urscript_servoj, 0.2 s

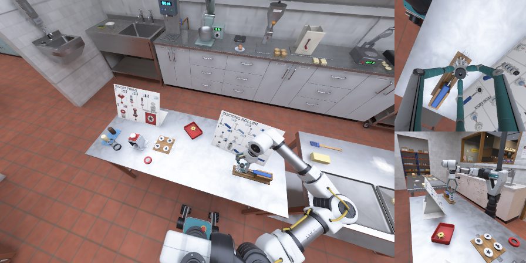R joints 103 57 -84 107 -84 99 -128, 489 -217 124, 0 0 -100, 100 -3 0, 37, tips 0 -25 199, 22 12 200, -22 13 199. Torso joints 261. Camera 149 6 952, 54 12 -83, 20 -98 -1
servoj([1.7930, 0.9891, -1.4685, 1.8660, -1.4630, 1.7362, -2.2269])
rq_move(201)
set_thumb([0.000, -0.025, 0.199])
set_index([0.022, 0.012, 0.200])
set_middle([-0.022, 0.013, 0.199])
set_torso([0.261])

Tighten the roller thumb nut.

servoj([1.7937, 0.9860, -1.4680, 1.8623, -1.4613, 1.7372, -2.2202])
rq_move(209)
set_thumb([0.000, -0.021, 0.199])
set_index([0.017, 0.010, 0.200])
set_middle([-0.017, 0.010, 0.199])
